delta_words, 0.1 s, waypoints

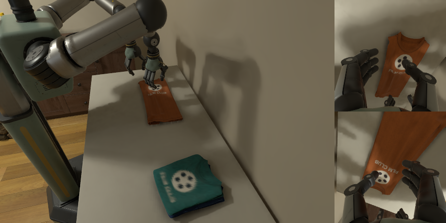R -59 543 906, 7 100 7, -70 10 -71, 54, tips 0 -37 145, 23 35 147, 0 35 147, -23 35 146. L -183 544 1047, 11 99 3, 91 -11 40, 54, tips 0 36 145, 23 -35 147, 0 -35 147, -23 -35 147. Base. Camera 666, -1 64 77, 100 1 0

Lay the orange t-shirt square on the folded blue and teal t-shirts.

R right 14 down 6 away 4 tipnear 1 ccw 12 tipleft 1 open 1t500499500i500500500m500500500r500501500 L right 8 down 3 near 23 tipnear 1 ccw 12 open 1t500501500i500500500m500500500r500500500 B500500500
